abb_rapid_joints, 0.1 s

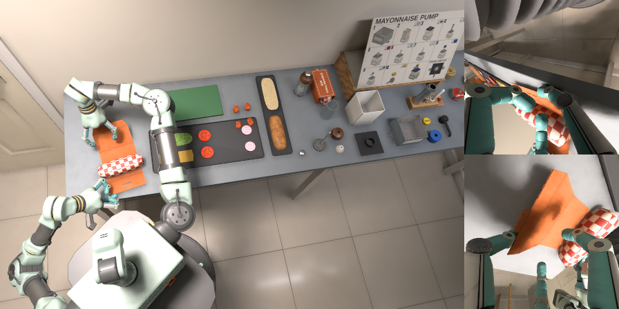R joints 106 41 -111 78 -97 111 25, 511 -269 65, -28 14 -95, -85 43 31, 75, tips 0 -46 146, 39 22 147, -40 23 147. L joints 50 8 -57 121 -142 106 135, 317 -138 16, -18 -65 -74, 20 71 -67, 9, tips 0 0 147, 16 -10 108, -17 -10 108. Torso joints 248. Base. Camera -150 -101 1374, 17 -32 -93, -75 -65 9
T_ROB_R: MoveAbsJ [105.5,40.7,-110.7,78.4,-96.8,111.1,24.5], vmax, fine, tool0;
T_ROB_R: g_MoveTo 75.2;
T_ROB_R: Set_thumb [0.0,-45.9,146.4];
T_ROB_R: Set_index [39.3,22.4,146.8];
T_ROB_R: Set_middle [-39.6,22.8,146.7];
T_ROB_L: MoveAbsJ [49.8,8.0,-56.6,120.8,-142.1,105.7,134.7], vmax, fine, tool0;
T_ROB_L: g_MoveTo 9.3;
T_ROB_L: Set_thumb [0.0,0.0,146.7];
T_ROB_L: Set_index [16.0,-9.7,108.0];
T_ROB_L: Set_middle [-16.6,-9.5,108.1];
Set_torso [248.5];
Set_base [0.0,0.0,0.0];

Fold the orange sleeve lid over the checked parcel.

T_ROB_R: MoveAbsJ [106.5,42.1,-109.7,83.3,-95.0,112.9,27.4], vmax, fine, tool0;
T_ROB_R: g_MoveTo 82.3;
T_ROB_R: Set_thumb [0.0,-49.9,146.4];
T_ROB_R: Set_index [43.3,24.5,146.8];
T_ROB_R: Set_middle [-41.7,24.2,146.8];
T_ROB_L: MoveAbsJ [49.8,8.1,-56.6,120.7,-142.1,105.6,134.5], vmax, fine, tool0;
T_ROB_L: g_MoveTo 9.7;
T_ROB_L: Set_index [16.1,-9.8,107.9];
T_ROB_L: Set_middle [-16.5,-9.3,109.0];
Set_base [0.0,-0.1,0.0];
